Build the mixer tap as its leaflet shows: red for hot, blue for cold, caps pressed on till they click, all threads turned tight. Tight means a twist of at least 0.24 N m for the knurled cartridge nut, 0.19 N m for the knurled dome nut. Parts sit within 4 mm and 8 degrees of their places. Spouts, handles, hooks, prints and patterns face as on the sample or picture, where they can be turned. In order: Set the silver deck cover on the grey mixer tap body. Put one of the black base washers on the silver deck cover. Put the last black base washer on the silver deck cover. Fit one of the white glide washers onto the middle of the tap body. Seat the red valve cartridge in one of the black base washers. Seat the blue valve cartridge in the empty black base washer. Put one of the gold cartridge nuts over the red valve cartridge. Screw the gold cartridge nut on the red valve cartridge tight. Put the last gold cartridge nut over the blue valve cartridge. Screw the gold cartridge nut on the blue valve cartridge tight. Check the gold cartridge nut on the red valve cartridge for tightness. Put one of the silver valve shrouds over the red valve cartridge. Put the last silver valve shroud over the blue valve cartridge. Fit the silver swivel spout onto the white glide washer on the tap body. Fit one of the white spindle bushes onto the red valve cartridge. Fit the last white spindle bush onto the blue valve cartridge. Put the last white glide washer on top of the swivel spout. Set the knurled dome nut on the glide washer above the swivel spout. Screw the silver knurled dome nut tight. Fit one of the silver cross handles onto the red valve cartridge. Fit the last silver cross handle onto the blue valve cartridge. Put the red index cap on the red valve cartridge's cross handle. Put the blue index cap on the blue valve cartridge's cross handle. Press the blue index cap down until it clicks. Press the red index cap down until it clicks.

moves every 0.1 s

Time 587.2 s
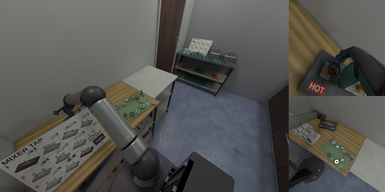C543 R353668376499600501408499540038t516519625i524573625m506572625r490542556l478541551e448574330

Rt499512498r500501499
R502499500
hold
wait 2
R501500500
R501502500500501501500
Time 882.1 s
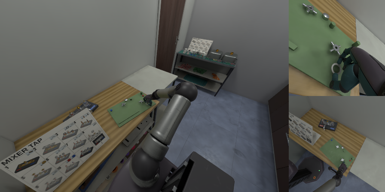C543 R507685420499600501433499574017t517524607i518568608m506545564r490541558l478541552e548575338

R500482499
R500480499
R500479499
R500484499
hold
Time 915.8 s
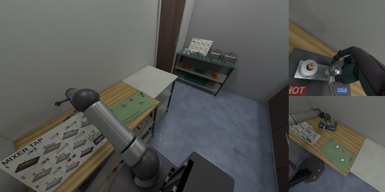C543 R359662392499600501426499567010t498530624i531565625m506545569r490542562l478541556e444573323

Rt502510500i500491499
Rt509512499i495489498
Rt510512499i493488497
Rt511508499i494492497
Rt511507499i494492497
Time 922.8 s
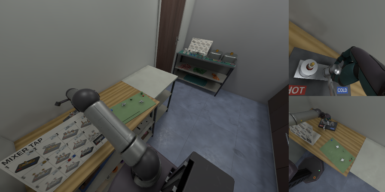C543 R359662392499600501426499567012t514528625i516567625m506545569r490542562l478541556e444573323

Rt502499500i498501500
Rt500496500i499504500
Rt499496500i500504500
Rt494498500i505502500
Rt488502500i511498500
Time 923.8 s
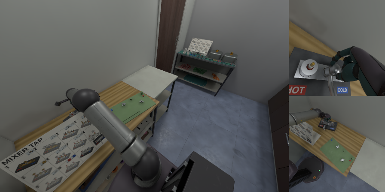C543 R359662392499600501426499567003t498534624i531561624m506545569r490542562l478541556e444573323

Rt512508500i494491498
hold
Rt512508499i495492497
R501500500t511509498i494492497
Rt512510497i493492496
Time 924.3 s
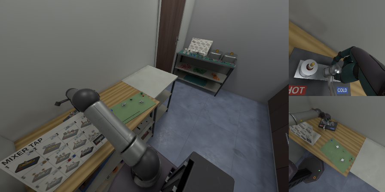C543 R359662392499600501426499567008t504531625i526563625m506545569r490542562l478541556e444573323

Rt512510496i493491496
Rt512512496i493490496
Rt511513496i494489496
Rt509514496i496488497
Rt503500499i498501500
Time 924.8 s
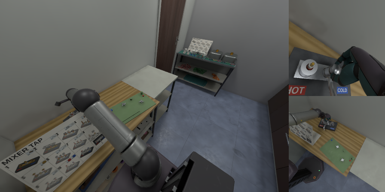C543 R359662392499600501426499567013t515528625i515567625m506545569r490542562l478541556e444573323

Rt500497499i499503500
Rt500496500i500504500
Rt497497500i503503500
Rt491500500i509500500
Rt485505500i514495500
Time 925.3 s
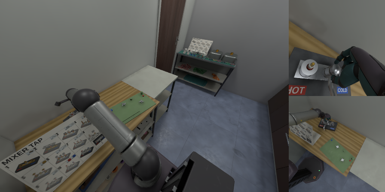C543 R359662392499600501426499567019t511524624i519571625m506545569r490542562l478541556e444573323

Rt485508500i514492500
Rt492509500i507492500
Rt502510500i500491499
Rt509512499i494488497
Rt510512498i493488496
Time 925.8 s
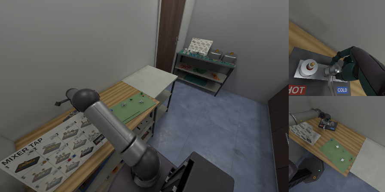C543 R359662392499600501426499567002t499535624i530560625m506545569r490542562l478541556e444573323

Rt511508499i494492497
Rt511507499
Rt512508499i494492497
Rt512509498i493492497
Rt513510497i493492496
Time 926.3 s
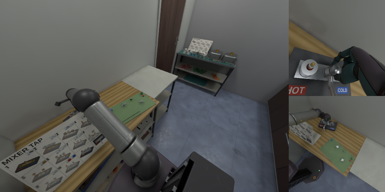C543 R359662392499600501426499567009t504530625i524564626m506545569r490542562l478541556e444573323

Rt513511497i493491496
Rt512512496i494489496
Rt511513496
Ri498488497
Rt502499500i498502500
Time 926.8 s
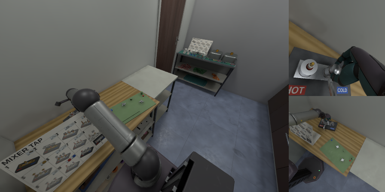C543 R360662392499600501426499567013t515528625i515567625m506545569r490542562l478541556e444573323

Rt500496500i499505500
Rt499496500i502504500
Rt494498500i507501500
Rt487503500i512497500
Rt484507500i514493500
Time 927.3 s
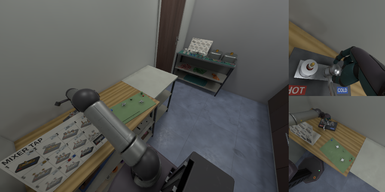C543 R359662392499600501426499567016t504526625i525569625m506545569r490542562l478541556e444573323

Rt489509499i510492499
Rt498510499i503492499
Rt507511499i496489498
Rt510512499i493488497
Rt511508500i494491498
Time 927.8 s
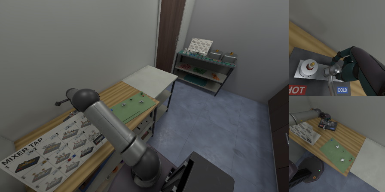C543 R359662392499600501426499567003t499535624i529560625m506545569r490542562l478541556e444573323

Rt511508499i494492497
Rt512508499
Rt512509498i494492496
Rt512510497i493492496
Rt513510496i493491496
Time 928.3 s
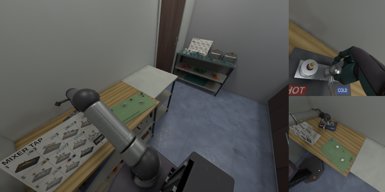C543 R359662392499600501426499567009t504531625i524564625m506545569r490542562l478541556e444573323

Rt513512496i494490496
Rt512513496i495489496
Ri497488497
R501499499t503500500i497501500
Rt501497500i499504500
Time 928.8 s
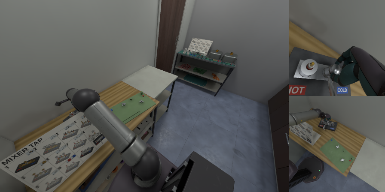C543 R360662392499600501426499567013t514528625i515568625m506545569r490542562l478541556e444573323

Rt500496500i500504500
Rt496497500i504502500
Rt490501500i510499500
Rt485505500i514495500
Rt486508500i513493500
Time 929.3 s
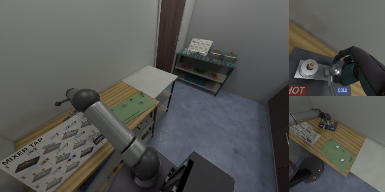C543 R359662392499600501426499567014t501527625i528568625m506545569r490542562l478541556e444573323

Rt494509499i506492499
Rt503511499i498490498
Rt509513499i493488497
Rt512509500
Ri495492498
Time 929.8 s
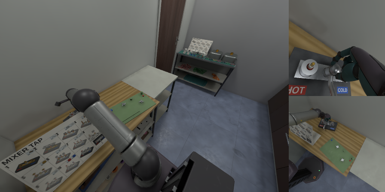C543 R359662392499600501426499567003t499534624i529561625m506545569r490542562l478541556e444573323

Rt512508499i495492497
Rt511508498i494492497
Rt512509497i493491496
Rt512510497i493491496
Rt512511496i493490496
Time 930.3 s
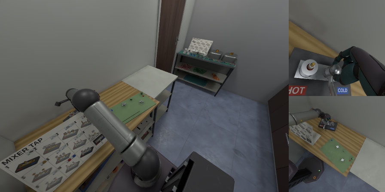C543 R359662392499600501426499567011t507529625i522565625m506545569r490542562l478541556e444573323

Rt512512496i494490496
Ri496488497
Rt504501500i497500500
Rt502498500i499502500
Rt501496500i499504500
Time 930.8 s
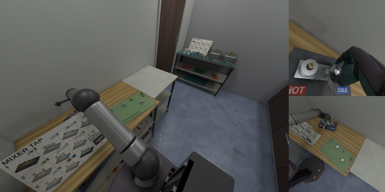C543 R359662392499600501426499567016t514526625i515569625m506545569r490542562l478541556e444573323

Rt499497500i502503500
Rt492500500i507501500
Rt486504500i513496500
Rt485508500i514493500
Rt491508499i509492499
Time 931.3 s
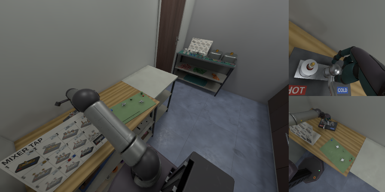C543 R359662392499600501426499567013t500528625i528568625m506545569r490542562l478541556e444573323

Rt500510499i501491499
Rt507512499i495489498
Rt510512499i493488497
Rt511508500i495491498
Rt511508499i495492497
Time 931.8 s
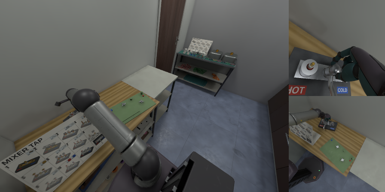C543 R359662392499600501426499567004t500534625i529561626m506545569r490542562l478541556e444573323

Rt512508499i494492497
Rt512508498i493492496
Rt512509497i493491496
Rt513510497i494491496
Rt513511496i495490496
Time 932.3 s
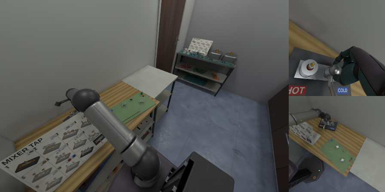C543 R359662392499600501426499567011t507529625i521566625m506545569r490542562l478541556e444573323

Rt512513496i496489496
Ri497488497
Rt504499500i497501500
Rt502496500i498504500
Rt501496500i500504500
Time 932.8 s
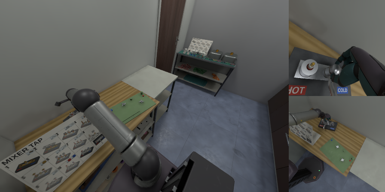C543 R359662392499600501426499567017t514526624i515570625m506545569r490542562l478541556e444573323

Rt495498500i505502500
Rt488502500i511498500
Rt485506500i515494500
Rt487508500i512492500
Rt496509499i504491499
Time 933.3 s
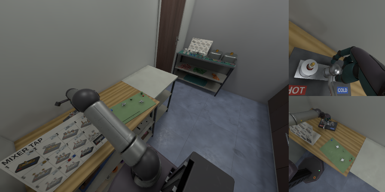C543 R359662392499600501426499567011t498529625i531566626m506545569r490542562l478541556e444573323

Rt505511499i497489498
Rt510513499i493488497
Rt511508500
Rt511508500
R501500500t512508499i495492497
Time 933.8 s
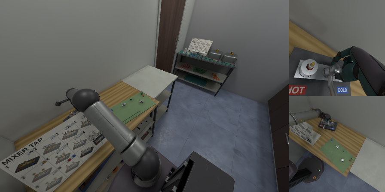C543 R359662392499600501426499567004t501534625i529560625m506545569r490542562l478541556e444573323

Rt512508498i494492496
Rt513509497i493492496
Rt513509497i493492496
Rt513511497i493491497
Rt512512497i494490497
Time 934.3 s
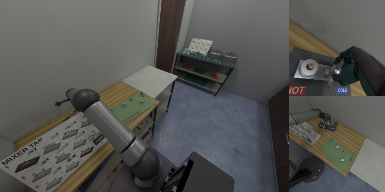C543 R359662392499600501426499567011t509529625i519566625m506545569r490542562l478541556e444573323

Rt510513496
Rt504500500i496501500
Rt502497500i498503500
Rt502496500i499504500
Rt498497499i503503499
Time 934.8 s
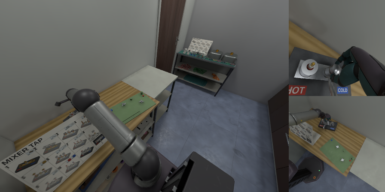C543 R359663392499600501426499567017t514525625i515570625m506545569r490542562l478541556e444573323

Rt491500500i509500500
Rt485505500i514496500
Rt486508500i514493500
Rt492509499i507492499
Rt501510499i499490498
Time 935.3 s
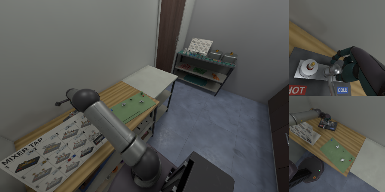C543 R359663392499600501426499567008t497531624i532564625m506545569r490542562l478541556e444573323

Rt508512499i494488498
Rt510512499i493488497
Rt512508500i495492498
Rt512508499i495493497
Rt513508499i495493497
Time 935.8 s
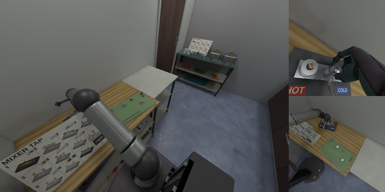C543 R359662392499600501426499567005t501533625i528562625m506545569r490542562l478541556e444573323

Rt512509498i493492497
Rt513510497i493491496
Rt513510496i493491496
Rt512512496i494490496
Rt511513496
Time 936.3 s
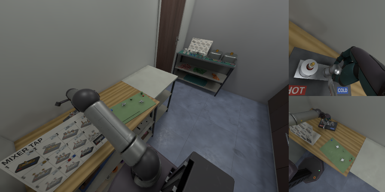C543 R359663392499600501426499567012t510529624i518566625m506545569r490542562l478541556e444573323

Ri498488497
Rt502498500i498502500
Rt501496500i499505500
Rt499496500i501504500
Rt494498500i507502500
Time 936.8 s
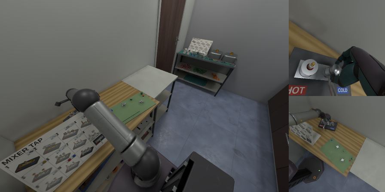C543 R359662392499600501426499567018t513525624i516571625m506545569r490542562l478541556e444573323

Rt487503500i512497500
Rt485507500i515493500
Rt489509500i510492500
Rt498509499i503491499
Rt506512499i495489498
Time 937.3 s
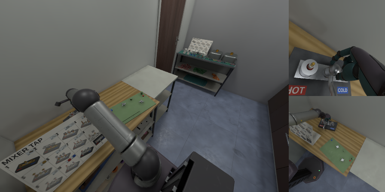C543 R359663392499600501426499567004t498534624i531561625m506545569r490542562l478541556e444573323

Rt510513499i493488497
Rt511508500i494492498
Rt512508499
Rt512508499i494492497
Rt512509498
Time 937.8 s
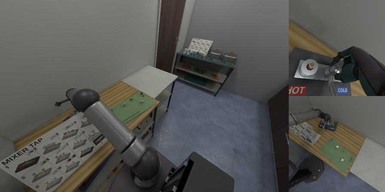C543 R359662392499600501426499567007t502532625i527562626m506545569r490542562l478541556e444573323

Rt512510497i493492496
Rt513511497i493491496
Rt513512496i494490496
Rt511513496i495489496
Rt509514496
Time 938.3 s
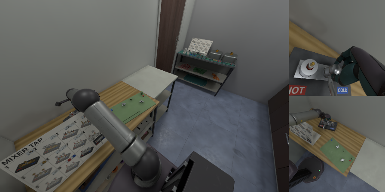C543 R359663392499600501426499567012t512528625i517567625m506545569r490542562l478541556e444573323

Rt503500500i497501500
Rt502497499i499504500
Rt501496499i500504500
Rt497497500i504502500
R501500500t489501500i510499500
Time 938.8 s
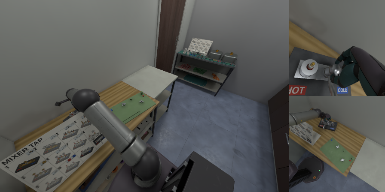C543 R359662392499600501426499567019t512524624i518571625m506545569r490542562l478541556e444573323

Rt485505500i514495500
Rt486508500i513493500
Rt494509500i506492499
Rt503511499i498490498
Rt509513499i493488497
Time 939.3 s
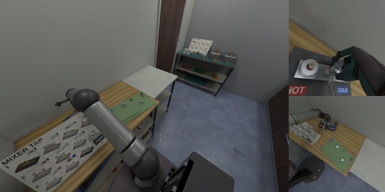C543 R359663392499600501426499567003t498534624i530560624m506545569r490542562l478541556e444574323

Rt512509500
Ri495492498
Rt512508499i495492497
Rt512508498i494492497
Rt513508497i493492496
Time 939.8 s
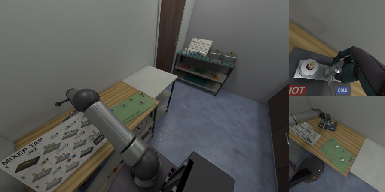C543 R359663392499600501426499567007t502532625i526563625m506545569r490542562l478541556e444573323

Rt513509497i493491496
Rt513511497i493491497
Rt512513497i494489497
Rt512513497i496489497
Rt507500500i496501500
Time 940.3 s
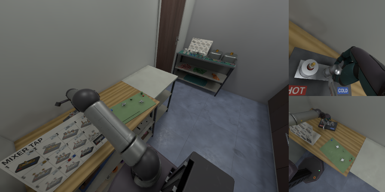C543 R359663392499600501425499567012t508528625i517567625m506545569r490542562l478541556e444573323

Rt507498500i498503500
Rt505496500i499505500
Rt500497499i502503499
Rt492499499i507501499
Rt486504500i513496500
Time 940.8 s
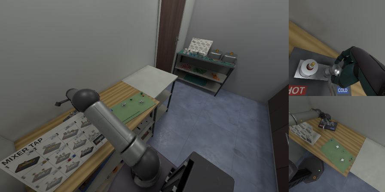C543 R359663392499600501426499567018t509524624i520571625m506545569r490542562l478541556e444573323

Rt485508500i514493500
Rt491509500i509492500
Rt500510500i501491499
Rt508512499i495489498
Rt510512499i493488497
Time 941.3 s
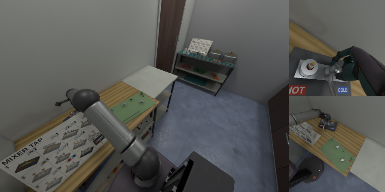C543 R359663392499600501426499567003t499535624i530560625m506545569r490542562l478541556e443574323

Rt511508500i495492498
Rt511507499i495492497
Rt512507499i494493497
Rt513508498i494493497
Rt514509498i493492497
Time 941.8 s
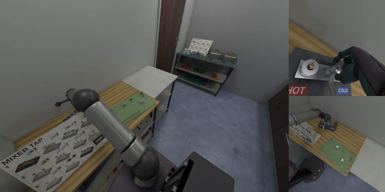C543 R359663392499600501425499567007t501532624i525562625m506545569r490542562l478541556e444573323

Rt515510497i494492497
Rt515511497i493491497
Rt514512497
Rt514513497i496490497
Rt510511498i498492497
